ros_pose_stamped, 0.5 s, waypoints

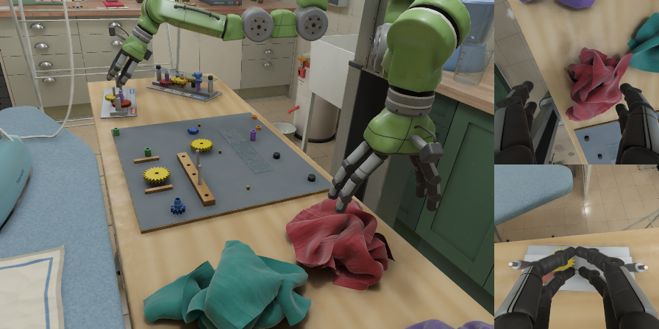R 681 -338 83, 58 -5 -81, -9 -100 0, 0, tips 18 -8 146, 18 5 146, -18 10 148, -18 -10 147. L 377 536 122, 0 0 -100, 95 -32 0, 126, tips 18 74 147, 18 -74 147, -18 -74 147, -18 74 147. Base. Camera 787 893 454, -37 -79 -49, -91 40 4
right_pose: {position: {x: 0.6814, y: -0.3384, z: 0.0828}, orientation: {x: 0.952, y: -0.043, z: 0.304, w: 0.012}}
right_gripper: {position: 0.0000}
right_thumb: {thumb_x: 0.0184, thumb_y: -0.0077, thumb_z: 0.1459}
right_index: {index_x: 0.0184, index_y: 0.0052, index_z: 0.1461}
right_middle: {middle_x: -0.0184, middle_y: 0.0100, middle_z: 0.1475}
right_ring: {ring_x: -0.0184, ring_y: -0.0097, ring_z: 0.1473}
left_pose: {position: {x: 0.3771, y: 0.5358, z: 0.1224}, orientation: {x: -0.812, y: -0.584, z: 0.000, w: 0.001}}
left_gripper: {position: 0.1261}
left_thumb: {thumb_x: 0.0184, thumb_y: 0.0740, thumb_z: 0.1466}
left_index: {index_x: 0.0184, index_y: -0.0741, index_z: 0.1465}
left_middle: {middle_x: -0.0184, middle_y: -0.0741, middle_z: 0.1465}
left_ring: {ring_x: -0.0184, ring_y: 0.0741, ring_z: 0.1465}
base: {forward: 0.0000, left: 0.0000, turn_left: 0.000}

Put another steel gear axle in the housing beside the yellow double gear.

right_pose: {position: {x: 0.6814, y: -0.3381, z: 0.0773}, orientation: {x: 0.952, y: -0.043, z: 0.304, w: 0.012}}
right_thumb: {thumb_x: 0.0184, thumb_y: -0.0054, thumb_z: 0.1450}
right_index: {index_x: 0.0184, index_y: 0.0022, index_z: 0.1441}
right_middle: {middle_x: -0.0184, middle_y: 0.0026, middle_z: 0.1448}
right_ring: {ring_x: -0.0184, ring_y: -0.0026, ring_z: 0.1440}
left_pose: {position: {x: 0.3771, y: 0.5360, z: 0.1223}, orientation: {x: -0.812, y: -0.584, z: 0.000, w: 0.000}}
base: {forward: 0.0001, left: 0.0000, turn_left: 0.000}
